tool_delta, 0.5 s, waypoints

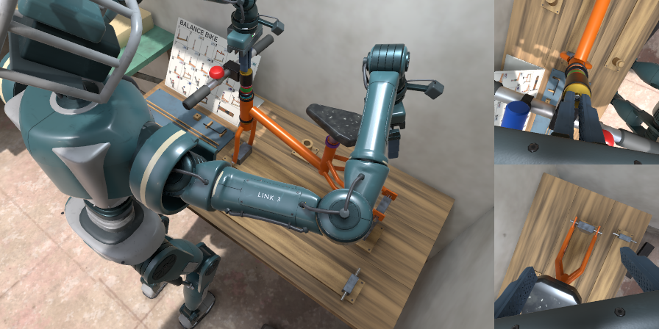R 324 619 522, 31 95 -2, -4 -1 -100, 110. L -3 648 791, 0 100 -1, -47 0 -89, 8. Base. Camera 1106, 0 82 57, 100 0 0

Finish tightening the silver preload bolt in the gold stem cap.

R500500500 L499500500500499602493 B500500500
